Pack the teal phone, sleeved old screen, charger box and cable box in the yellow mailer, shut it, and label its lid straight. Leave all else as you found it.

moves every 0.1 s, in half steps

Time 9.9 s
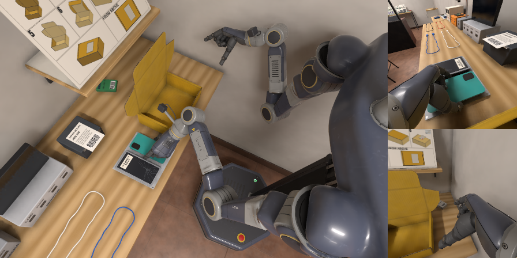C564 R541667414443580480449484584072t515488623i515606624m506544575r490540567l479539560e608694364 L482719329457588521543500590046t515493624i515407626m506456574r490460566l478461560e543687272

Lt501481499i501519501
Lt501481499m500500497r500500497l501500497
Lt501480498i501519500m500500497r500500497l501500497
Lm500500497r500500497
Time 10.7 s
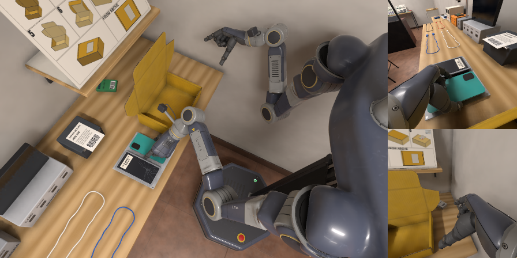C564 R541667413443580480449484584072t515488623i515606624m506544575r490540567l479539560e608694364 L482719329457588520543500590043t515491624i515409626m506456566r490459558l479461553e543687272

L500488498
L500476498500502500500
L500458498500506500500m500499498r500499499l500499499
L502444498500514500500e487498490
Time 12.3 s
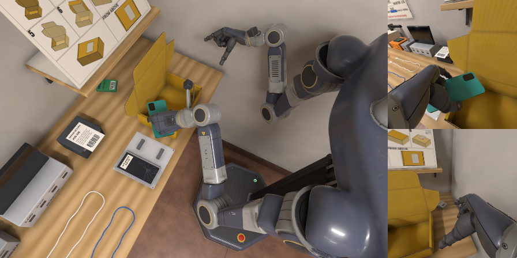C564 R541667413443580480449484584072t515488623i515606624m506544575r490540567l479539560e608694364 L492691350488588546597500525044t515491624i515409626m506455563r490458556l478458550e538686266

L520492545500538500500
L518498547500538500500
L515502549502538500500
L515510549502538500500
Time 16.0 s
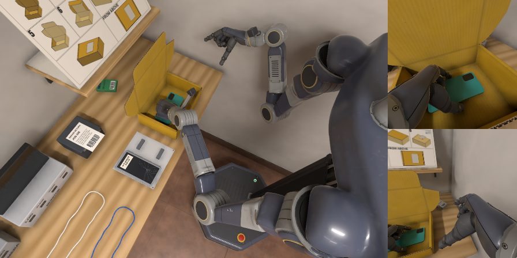C564 R541667413443580480449484584072t515488623i515606624m506544575r490540567l479539560e608694364 L500720378520588543590500457056t516501625i515402626m506456565r490458558l478459553e536684268

Lt499512498i500501499m500500506r500502507l501502505
Lm500500506r500500504l500501503
Lt500494501m500500505r500501505l501501505
Lt500483503i500506501m500500501r500500501l501500501
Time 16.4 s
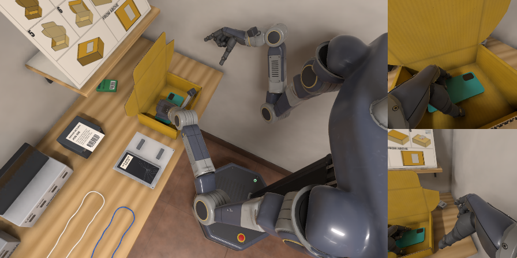C564 R541667413443580480449484584072t515488623i515606624m506544575r490540567l479539560e608694364 L500720378520588543591500457059t515505624i515406627m506456573r490459564l479461558e536684268

Lt501476503i501514502m500500497r500500497l501499498
L500498498r500500497
L500486498t499485500i500507500m500500497r500500497l500500498
L500470498m500500497r500499497l500500498
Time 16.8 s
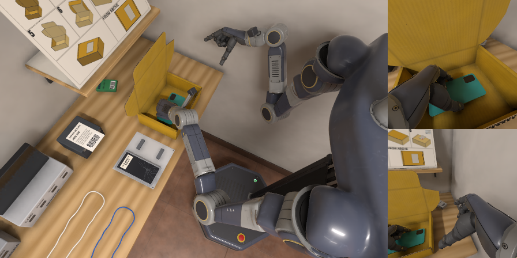C564 R541667413443580480449484584072t515488623i515606624m506544575r490540567l479539560e608694364 L500718377520588543591500457039t516491626i515417629m506456569r490459561l479460555e536684268

L502444498i500507500m500500497e482488501
L505424497t499516498i499483497m500500503r500500502l500500502
L505418493i499480497l500501503
L500520498
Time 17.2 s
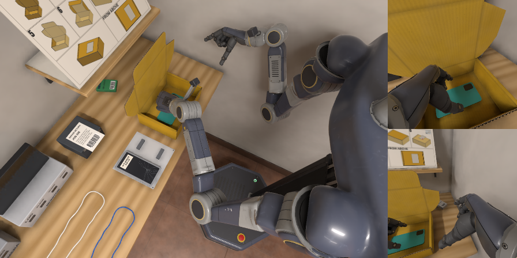C564 R541667413443580480449484584072t515488623i515606624m506544575r490540567l479539560e608694364 L500705377519588544591501458052t515500625i515410628m506456570r490459562l478461556e532682269

Li500490497m500500504r500500502l500500502
Lt500502500i500493498r500500502
Li500494498r500500502l501500502
Li500495498r500500502
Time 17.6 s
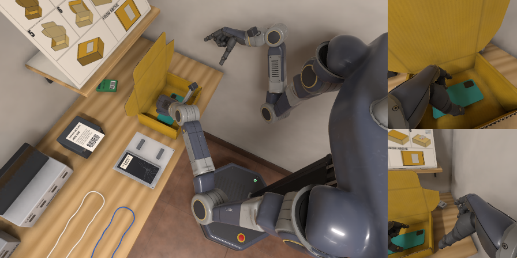C564 R541667413443580480449484584072t515488623i515606624m506544575r490540567l479539560e608694364 L500712377520588543590500457057t515504624i515406627m506456574r490459564l479461558e534683269

L503494496
L503472494500498500500r500501501l500500501
L503450492r500501501
L503442492500498500500
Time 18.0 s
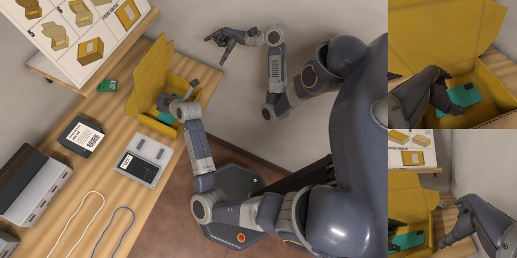C564 R541667413443580480449484584072t515488623i515606624m506544575r490540567l479539560e608694364 L501704377520588544591500459057t515504624i515406627m506456574r490460566l479461559e533682269

L502446488500494500500e484490502
L496456473500484500500t500495501i500498500
L488468458500476500500t500493501i500499500m500500499r500500499l500500499
L487480450500470498500t500497501i500499500
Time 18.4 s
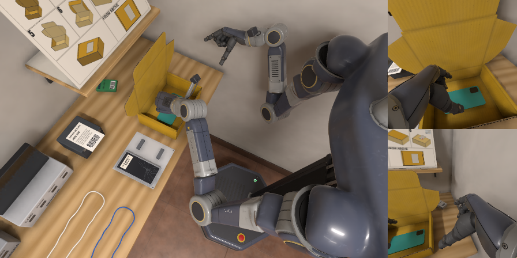C564 R541667413443580480449484584072t515488623i515606624m506544575r490540567l479539560e608694364 L499696370513588546596500472053t515499625i515405627m506456573r490460565l478461559e532682268

L483488445500466500500t500504500i500497499m500500501r500499500l501500500
L481492445500464500500t500508499i500495499m500500501r500500501
L481490445500464500500t500507499i500494499l500500501
L481490445500464500500
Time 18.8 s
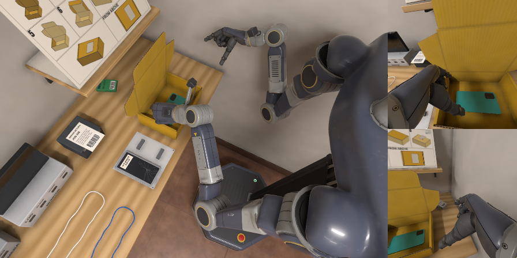C564 R541667413443580480449484584072t515488623i515606624m506544575r490540567l479539560e608694364 L494694358501588548600500499063t515506624i515401626m506456574r490460566l479461559e537685265

L483490445500464500500t500503500i500497499
L483492445500464500500
L481496445500464500500i500499500
L481500445500464500500i500499500e505502493
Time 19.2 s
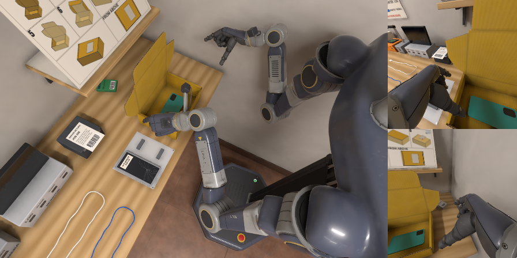C564 R541667413443580480449484584072t515488623i515606624m506544575r490540567l479539560e608694364 L489692346487587547596500526066t515508624i515398625m506456574r490460566l478461560e540687264

L481508445500464500500t500501500
L479514445500464500500
L479520445498464500500
L480526443498464500500
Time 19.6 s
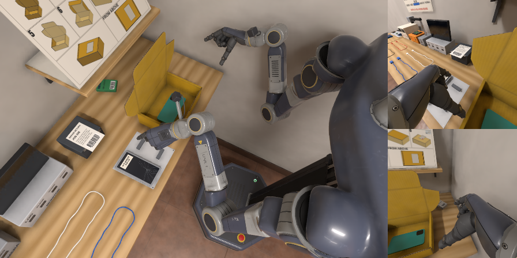C564 R541667413443580480449484584072t515488623i515606624m506544575r490540567l479539560e608694364 L484696334475588541586500552067t515509624i515398625m506456574r490460566l478461560e543689262

L480528443500464500500
L480530443500464500500
L479530445500464500500
L477530444500464500500
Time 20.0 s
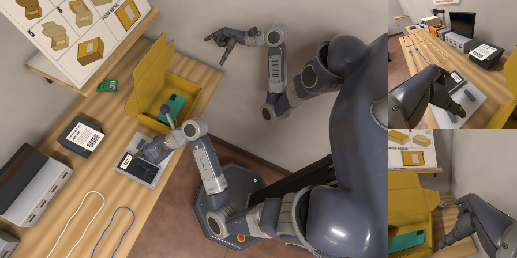C564 R541667413443580480449484584072t515488623i515606624m506544575r490540567l479539560e608694364 L479703321465587533568500573067t515509624i515398625m506456574r490460566l478461560e546690260

L477530444500464500500
L479530445500464502500
L481526449500466500500
L487518462500476500500
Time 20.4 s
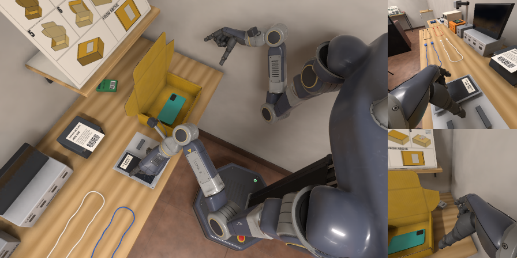C564 R541667413443580480449484584072t515488623i515606624m506544575r490540567l479539560e608694364 L474709310457587523547499588067t515509624i515398625m506456574r490460566l478461560e547691259

L491510477500486500500
L498506488
L501500496500498500500
hold
hold
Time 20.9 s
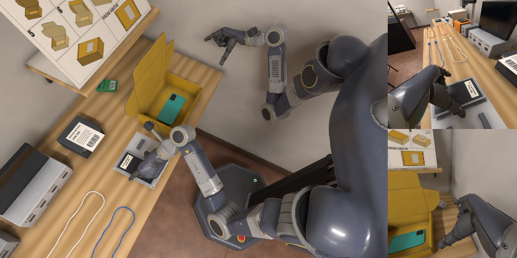C564 R541667413443580480449484584072t515488623i515606624m506544575r490540567l479539560e608694364 L473710308456587521543500590067t515509624i515398625m506456574r490460566l478461560e547691259

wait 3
L500498500
hold
hold
L500518498
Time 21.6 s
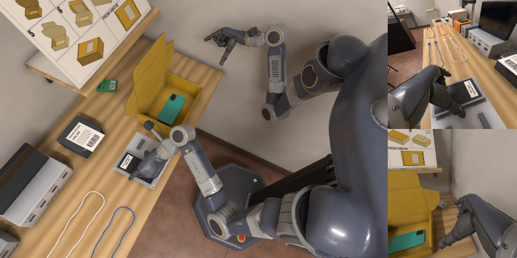C564 R541667413443580480449484584072t515488623i515606624m506544575r490540567l479539560e608694364 L473710308456587521543500590067t515509624i515398625m506456574r490460566l478461560e547691260

L500534498
L500536498
L502532498e501502494
L502524500
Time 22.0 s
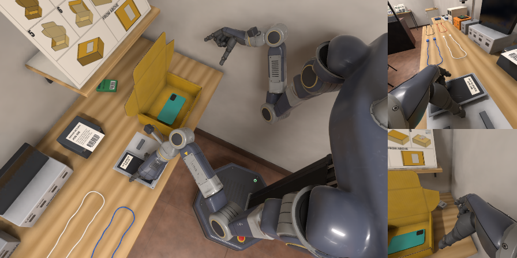C564 R541667413443580480449484584072t515488623i515606624m506544575r490540567l479539560e608694364 L473718308456587521543500590067t515509624i515398625m506456574r490460566l478461560e549691258

L500516498
hold
hold
hold
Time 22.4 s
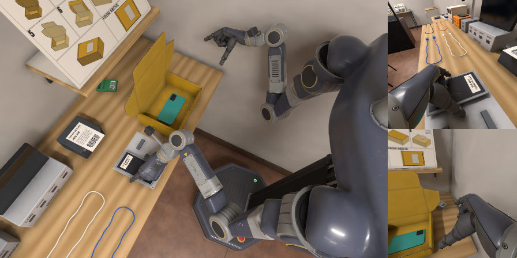C564 R541667413443580480449484584072t515488623i515606624m506544575r490540567l479539560e608694364 L473720308456587521543500590067t515509624i515398625m506456574r490460566l478461560e549692258

Lt500495501i500505501
hold
Lt500496500i500505500
Li500504500
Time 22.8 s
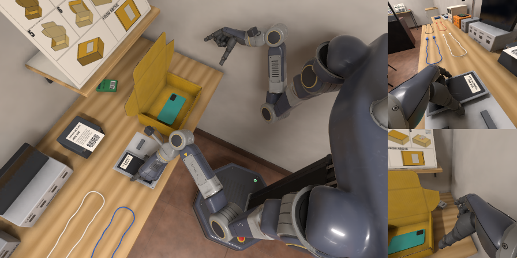C564 R541667413443580480449484584072t515488623i515606624m506544575r490540567l479539560e608694364 L473720308456587521543500590059t515505625i515404626m506456574r490460566l478461560e549692258

Li500503500
Lt500502499i500504500
Lt500505499i500504500
Li500504500
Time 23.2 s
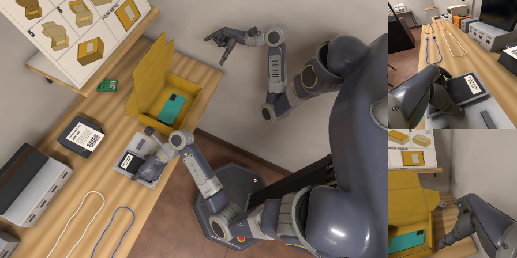C564 R541667413443580480449484584072t515488623i515606624m506544575r490540567l479539560e608694364 L473720308456587521543500590058t515506624i515408626m506456574r490460566l478461560e549692258

Li500504500
Li500504500
Li500504500
Li500504500
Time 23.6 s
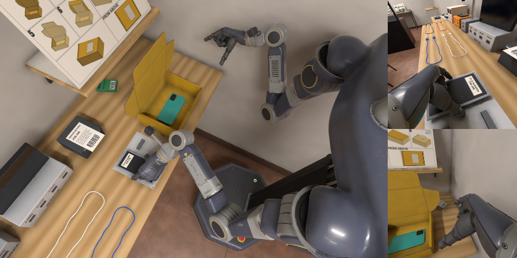C564 R541667413443580480449484584072t515488623i515606624m506544575r490540567l479539560e608694364 L473720308456587521543500590058t515508624i515412626m506456574r490460566l478461560e549692258

L502500500i500504500
Li500504500
Lt500495501
Lt500489502i500509500m500500498r500499498l501500498
Lt500484503i501514500m500500497r500500497
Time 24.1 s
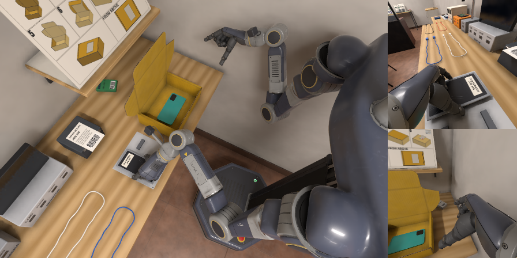C564 R541667413443580480449484584072t515488623i515606624m506544575r490540567l479539560e608694364 L473720308456587521543500590055t515505625i515414625m506456573r490460565l479461559e549691258

Li501515499m500500497r500500497l501500497
Lt500487502i501516499m500500497r500500497
L500494498m500500497r500500497l501500498
L500484498m500500497r500500497l500500498
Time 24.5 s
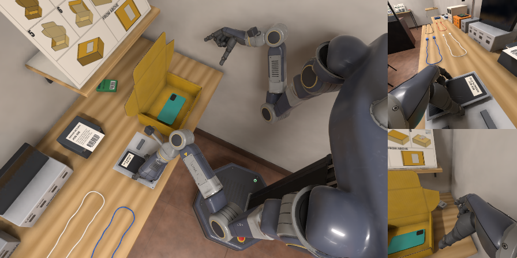C564 R541667413443580480449484584072t515488623i515606624m506544575r490540567l479539560e608694364 L473719308457587521543500590054t515505625i515415625m506456569r490460561l479461556e549691258

L500466498500504500500t501486502m500500497r500500497l500500498
L502446498500510500500
L504436501500518500500m500500497r500499497l500499498
L505434507500528502500
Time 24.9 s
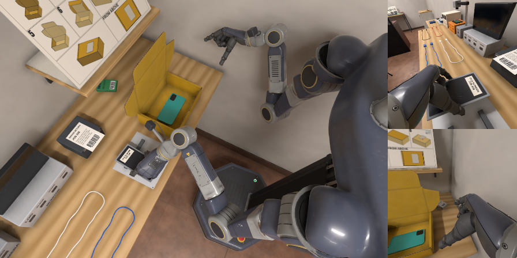C564 R541667413443580480449484584072t515488623i515606624m506544575r490540567l479539560e608694364 L473708309459587526553500585054t515505625i515415625m506456565r490459558l479460553e548691258

L511446522500536502500m500500497l500499498
L519464539500538500500
L525476550500538500500m500499498r499499499l500499499
L527480554500538500500
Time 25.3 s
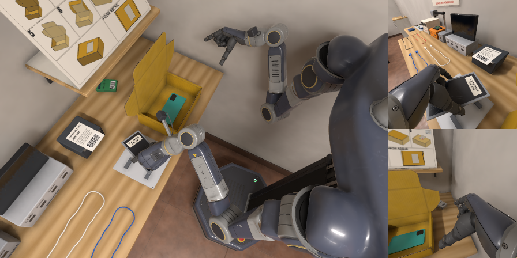C564 R541667413443580480449484584072t515488623i515606624m506544575r490540567l479539560e608694364 L477700318468588536575500566054t515505625i515415625m506456563r490459557l478459552e549692257

L527482554500538500500
L525482554502538500500r500498499
L525480554502538500500e486494500
L525480554500538500500e482492501
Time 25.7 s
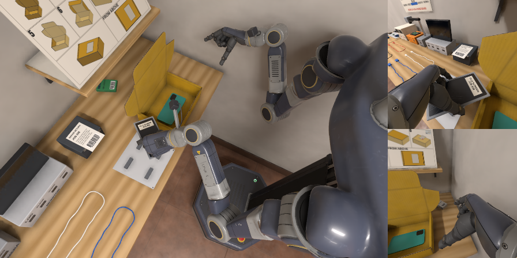C564 R541667413443580480449484584072t515488623i515606624m506544575r490540567l479539560e608694364 L483696331480588544591500542054t515505625i515415625m506455562r490457556l478459551e547691257

L525484554500536500500e483494506
L526488558502538500500e483494508
L526492560502538500500e481492507
L526496562500538500500
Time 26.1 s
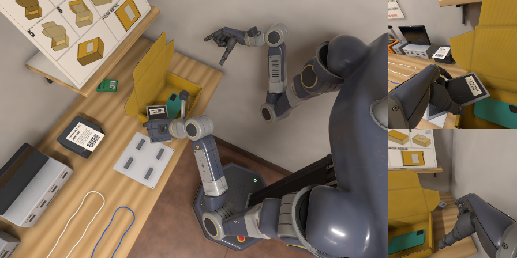C564 R541667413443580480449484584072t515488623i515606624m506544575r490540567l479539560e608694364 L489694345493587548599500514054t515505625i515415625m506455562r490457556l478459551e543689259

L527502564500538500500
L527504568502538500500
L527508570502536500500
L527508570500536500500
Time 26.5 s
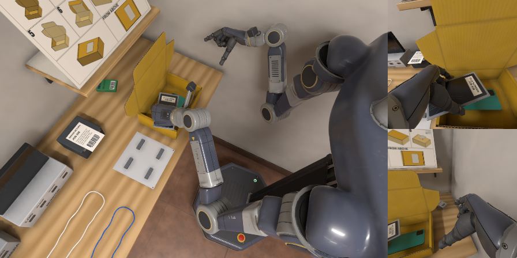C564 R541667413443580480449484584072t515488623i515606624m506544575r490540567l479539560e608694364 L495696361507588548599500486054t515505625i515415625m506455562r490457556l478459551e538686263

L527508570500538500500
L525510570502538500500e468476524
L522508560502532500500
L515504540502522500500
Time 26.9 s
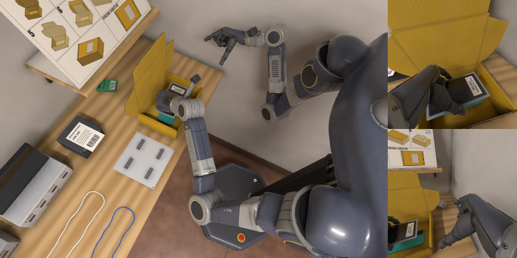C564 R541667414443580480449484584072t515488623i515606624m506544575r490540567l479539560e608694364 L501698375519588544592500461054t515505625i515415625m506455562r490457556l478459551e532682268

L511502522502512500500
L505500507
L500498498500502500500
hold
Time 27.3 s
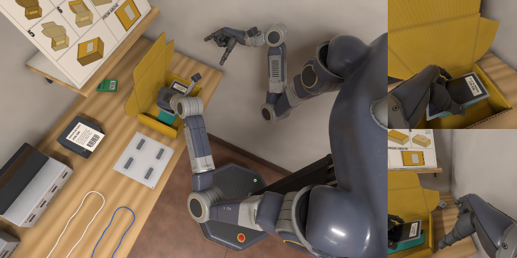C564 R541667413443580480449484584072t515488623i515606624m506544575r490540567l479539560e608694364 L502698377521588544590500457054t515505625i515415625m506455562r490457556l478459551e531680270

L500498498
L500508498
L500522498
L498546500
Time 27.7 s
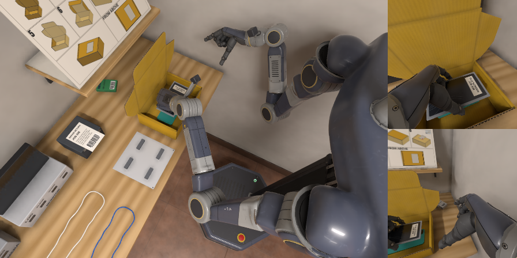C564 R541667413443580480449484584072t515488623i515606624m506544575r490540567l479539560e608694364 L501702377521587544590500457054t515505625i515415625m506455562r490457556l478459551e531681270

L496570501
L496576499
L498564500
L500546500
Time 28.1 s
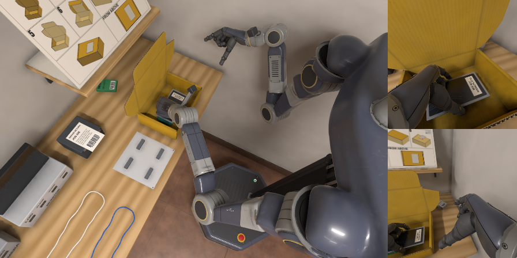C564 R541667413443580480449484584072t515488623i515606624m506544575r490540567l479539560e608694364 L500717378521588544590500457054t515505625i515415625m506455562r490457556l478459551e535684268

L500528498
L501514496t500494501i500507500
Lt501500500i500500501
Lt500501500i500498500
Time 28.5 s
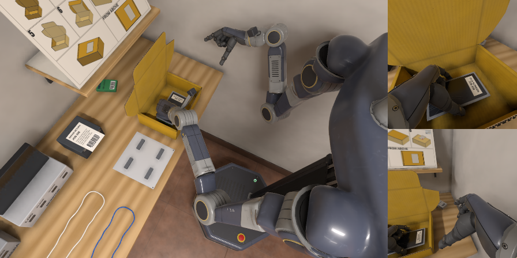C564 R541667413443580480449484584072t515488623i515606624m506544575r490540567l479539560e608694364 L500720378521587544590500457057t515506625i515414626m506455562r490457556l478459551e536684268

L500498498t500502500i500498500
Lt500503499i500497499
Lt500503499i500489500m500501503r500501502l500501502
Lt500503499i500485499m500501507r500504503l500501504
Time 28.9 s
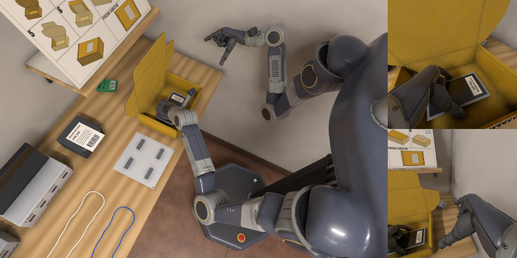C564 R541667413443580480449484584072t515488623i515606624m506544575r490540567l479539560e608694364 L500720378521587544590500457064t515510624i515404626m506456564r490458557l478459552e536684268

Lt500503499m500501508r500501505l500501503
Lm500500506r500501503l501502503
Lt500499500m500500505r500500502l501502503
Lt500497501r500499504l501501503
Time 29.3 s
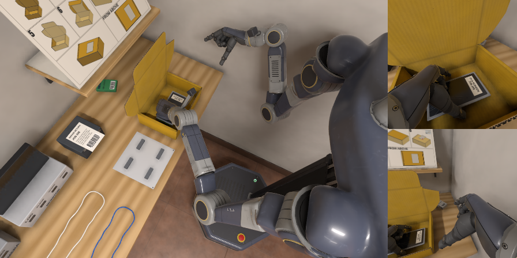C564 R541667413443580480449484584072t515488623i515606624m506544575r490540567l479539560e608694364 L500720378521587544590500457069t515511623i515397624m506457572r490460561l478461556e536684268

Lr500499504
Ll500500502
Lr500500502
Lr500501501
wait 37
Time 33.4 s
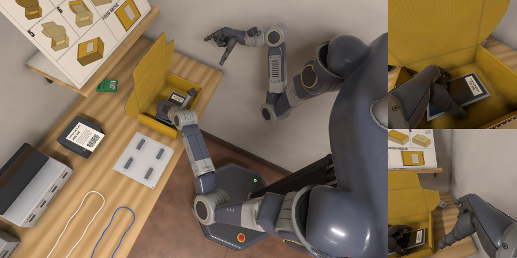C564 R541667413443580480449484584072t515488623i515606624m506544575r490540567l479539560e608694364 L500720378521587544590500457067t515509624i515397624m506457574r490459566l478462559e536684268

R489508505501500496500t500501500i500499500 L502484498e490496499
R472522510501500492500t500510503i500490503m500500498r500500498l500501499 L503466496e488494498
R453538522500502488500t500503501i500498501m500500499r500500499 L503442496e486492502
R437552530500504484500t500509501i500492501 L505424497t500498501i500502501e483488506
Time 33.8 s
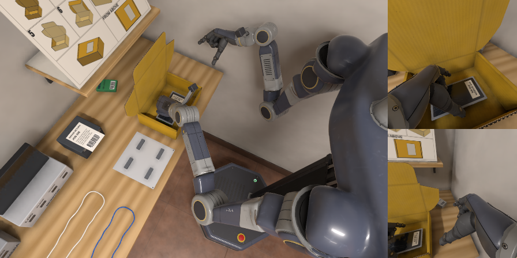C564 R533673418449584480448488585064t515493625i515600625m506544573r490540565l479540559e607694366 L501711378521587544590500457067t515509624i515397624m506457574r490459566l478462559e534683268

R429560535500502482500t500510500i500490500m500500501r500500501l500500501 L503412494e479482509
R426562536503500480500t500510499 L501408492498500500500t500495500i500507501e474478513
R430564537505498477500t500508499i500496498 L496406485496500499500t500491500i500505500e466472515
R432566539506494475500t500510500i500493499 L493404481494502499500t500490500i500506500
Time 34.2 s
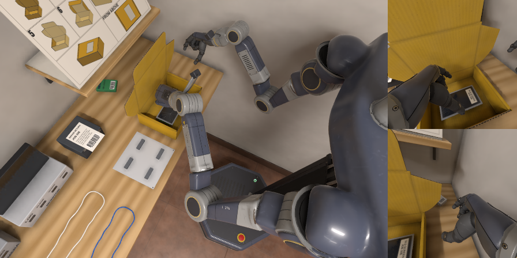C564 R518688426464592481446496584045t515506624i515589625m506544574r490540566l479539560e602691375 L500691375521588542590499457055t515500626i515404625m506457574r490459566l478462559e528679271

R432564539505492478500t500505500i500490500 L487400476492502499500i500511500
R430562539502494484500t500504500i500497500 L485404476492502499500t500494499i500512500
R426552540494498497500t500499500 L491426481494500499500t500491500i500511500
R420540539486504510500t500495500i500506500 L494452487496500499500t500490500i500504500
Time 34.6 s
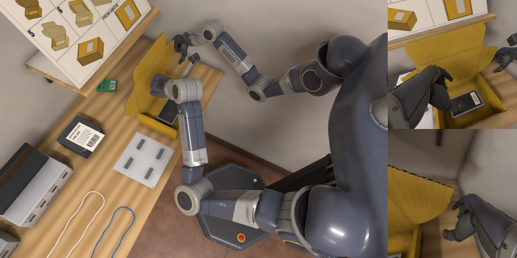C564 R502701435473593477442503582039t515510624i515584625m506544574r490540566l479539560e593685385 L497673371521590538590497457038t515491625i515418626m506457574r490459566l478462559e521671275

R416532537484512516500t500493500i500507500 L497476494t500491500i500505500
R415526533484516516500t500496500i500504500 Lt500498500i500504500
R432518523488514511500t500495500i500505500 L503498496t500498500
R456508514493510507500 Li500503500
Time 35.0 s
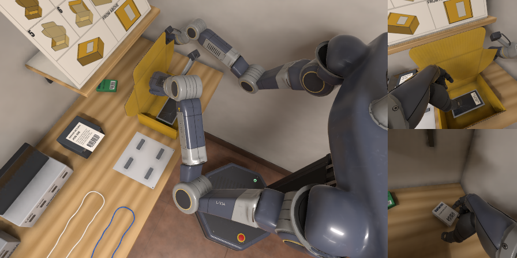C564 R485707441463588471450508586050t515503625i515591626m506544574r490540566l479539560e583678390 L497671371522590537590496457031t515485625i515422626m506457574r490459566l478462559e519669275

R479502507497506506500 Lt500493499i501508499m500500499r500500499l501499499
Lt500499500i500500499m500500501r500500501l501499500
Li500498500m500500501r500500501
Ll500500501
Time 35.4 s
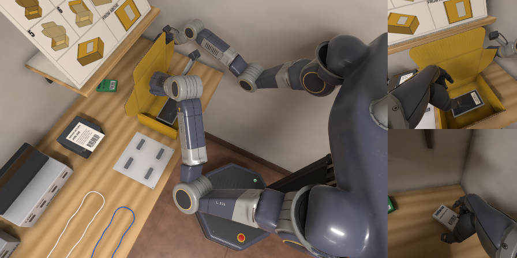C564 R483707442461587470451507587052t515502625i515593626m506544574r490540566l479539560e581677391 L497671371522590537590496457028t515483625i515423625m506457574r490460566l479461559e519669275

L500500498t500501500
R494506499502502502500
R486516502503506505500
R477530505505508507500
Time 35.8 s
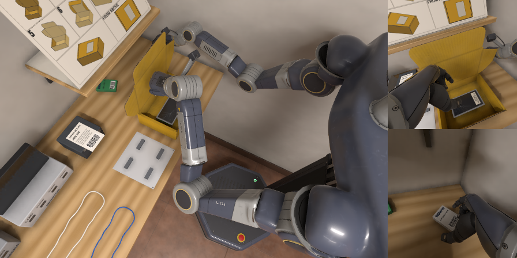C564 R481710443458587473453505588052t515502625i515593626m506544574r490540566l479539560e580677390 L497671371522590537590496457029t515484625i515423625m506457574r490460566l479461560e519669275

R473538508507510509500
R479538507505508507500
R488534502503506505500
R496524499
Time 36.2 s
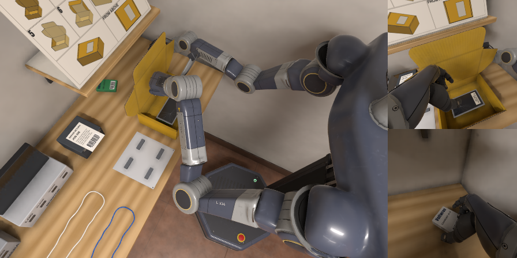C564 R476719445453585478458500591052t515502625i515593626m506544574r490540566l479539560e578677389 L497671371522590537590496457029t515484625i515423625m506457574r490460566l479461560e519669275

R500514498
R502504498
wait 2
Rt500504500i500497500
Ri500496500
Rt500504500i500496500
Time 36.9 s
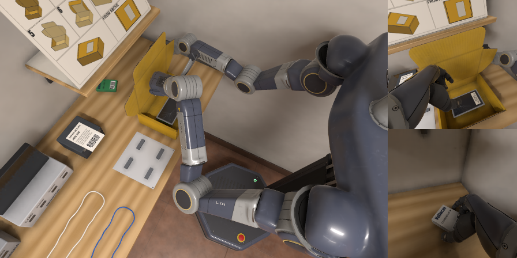C564 R476720445453585478458500591047t515505624i515589626m506544574r490540566l479539560e578677388 L497671371522590537590496457029t515484625i515423625m506457574r490460566l479461560e519669275

Rt500504500i500496500
Rt500504500i500496500
Rt500504500i500496500
Rt500504500i500496500
Ri500496500
Rt500504500i500496500
Ri500495500
Rt500498500i500495500
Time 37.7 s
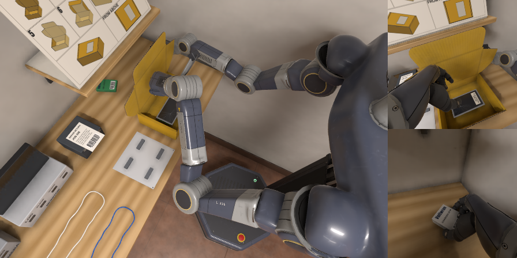C564 R476720445453585478458500591036t515511625i515580626m506544574r490540566l479539560e578677388 L497671371522590537590496457029t515484625i515423625m506457574r490460566l479461560e519669275

Rt500502500i500498500
Rt500509499i500493499m500500498r500500498l500500498
Rt501516498i501489498m500500497r500500497
Ri501487498m500500497r500500497l501500497
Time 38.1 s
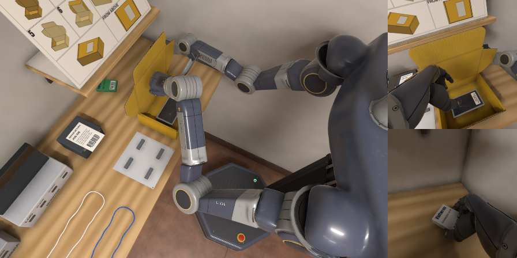C564 R476720445453585478458500591034t515513624i515579625m506544572r490540564l478540558e578677388 L497671371522590537590496457029t515484625i515423625m506457574r490460566l479461560e519669275

Rt501516498i501485498m500500497r500500497
Rm500500497r500500497l501501498
Rm500500497r500500497l501500498
Ri502485498m500500497r500500497l500500498
hold
Rm500500497r500501497l500500498
hold
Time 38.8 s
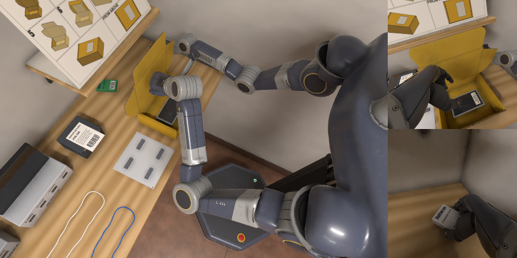C564 R476720445453585478458500591034t515513624i515579625m506544566r490541559l479540553e578677388 L497671371522590537590496457029t515484625i515423625m506457574r490460566l479461560e519669275

R501496496m500500497r500501498l500501498
hold
Rm500501498r500501498
Rl500501499
hold
